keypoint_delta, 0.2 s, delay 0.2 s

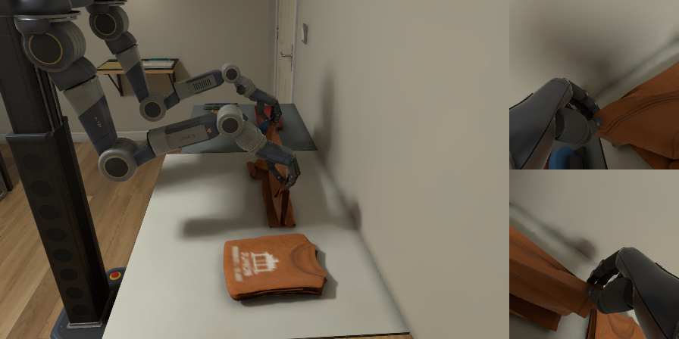R 81 510 887, 15 99 1, 99 -15 6, 0, tips 17 45 122, 20 61 125, 4 58 125, -13 54 122, -28 56 110. L 60 497 1306, 16 99 1, -99 16 -6, 0, tips 17 -45 121, 20 -61 125, 4 -59 125, -13 -54 121, -28 -57 110. Base. Camera 661, 0 47 88, 100 0 0

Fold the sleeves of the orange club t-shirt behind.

R520490502502499500502499500t502521489i499483494m501494497r500500500l500500500 L520488501503501501503500501t502480490i500518493m500506498r500500500l500500500 B500500500
